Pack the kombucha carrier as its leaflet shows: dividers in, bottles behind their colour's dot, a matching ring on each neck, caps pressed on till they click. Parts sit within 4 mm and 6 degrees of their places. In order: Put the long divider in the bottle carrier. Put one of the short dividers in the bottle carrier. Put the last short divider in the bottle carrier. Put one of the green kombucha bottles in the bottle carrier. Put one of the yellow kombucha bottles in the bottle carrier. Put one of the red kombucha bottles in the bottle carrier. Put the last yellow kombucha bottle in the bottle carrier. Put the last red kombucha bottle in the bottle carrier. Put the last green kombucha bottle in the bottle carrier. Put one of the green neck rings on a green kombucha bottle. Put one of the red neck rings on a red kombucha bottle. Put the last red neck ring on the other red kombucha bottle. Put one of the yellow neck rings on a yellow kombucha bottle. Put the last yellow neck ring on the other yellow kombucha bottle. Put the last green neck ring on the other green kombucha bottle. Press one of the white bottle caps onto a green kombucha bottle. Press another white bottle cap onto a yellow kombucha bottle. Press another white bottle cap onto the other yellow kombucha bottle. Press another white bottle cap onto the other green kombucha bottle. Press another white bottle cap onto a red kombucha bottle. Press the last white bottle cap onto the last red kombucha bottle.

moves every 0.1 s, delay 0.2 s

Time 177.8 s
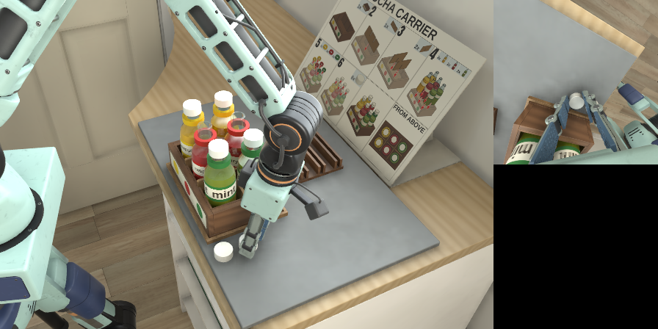C543 R503672391482598508459500409032e455544406

R500440500
R498438502e469480492
R495440508
R491445517
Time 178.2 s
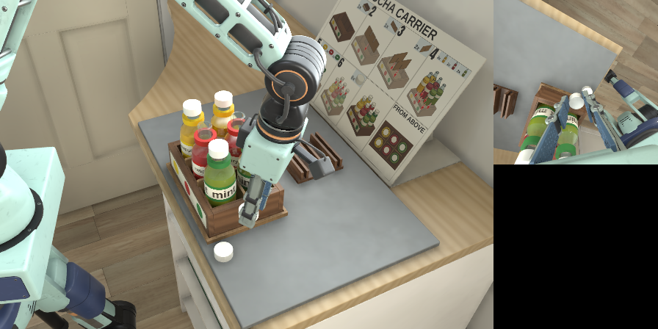C543 R503650391483598508458500409032e444535403

R486455527
R480467536
R475480546
R472490551
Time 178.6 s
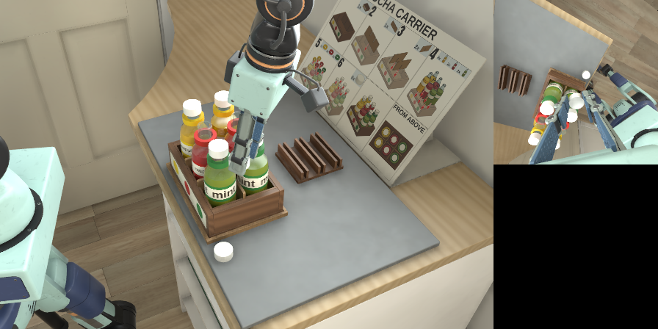C543 R498628400483598508458500409032e430527398

R473499547
R479505538
R487510524
R494510511
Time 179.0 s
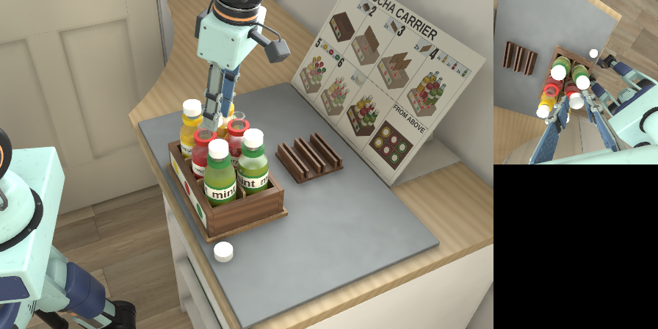C543 R486625420483598507459499409032e420524396

R498507503
hold
hold
hold
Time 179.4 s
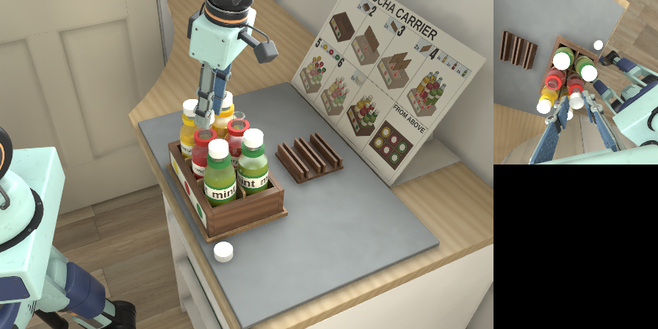C543 R484628425482598508458500409032e419524397

R500500500
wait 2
R500501500
R500503499
R500505499
R500506499
R500506499
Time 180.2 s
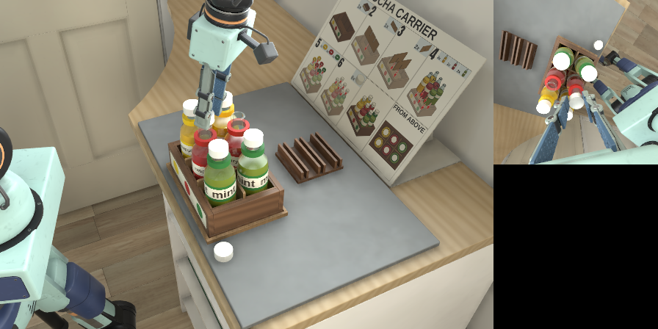C543 R484629424482598508458500409032e419524397

R499506500
R499506500
R500506500
R501506500
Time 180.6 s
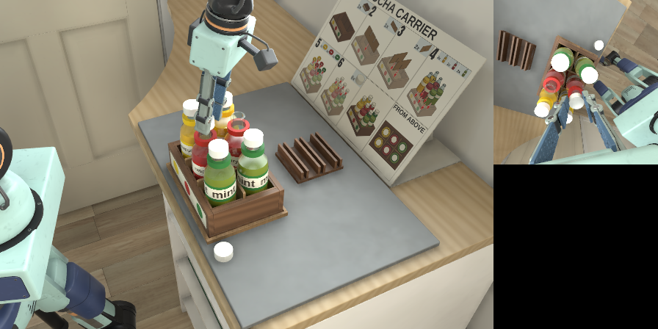C543 R484631424482598508459500409032e420524397

R500506500
R500505500
R500505500
hold
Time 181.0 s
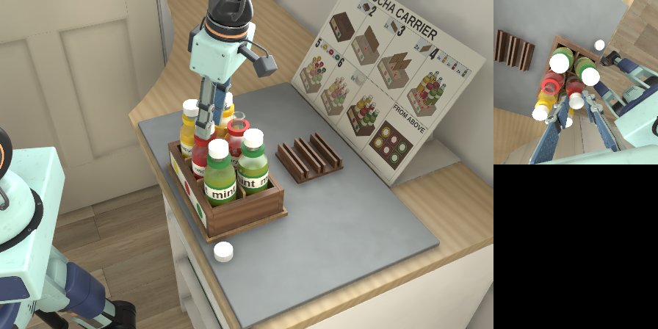C543 R484634424482598508458500409032e421525399

hold
R500503500499500500514
R500501500499500500511
R500500500
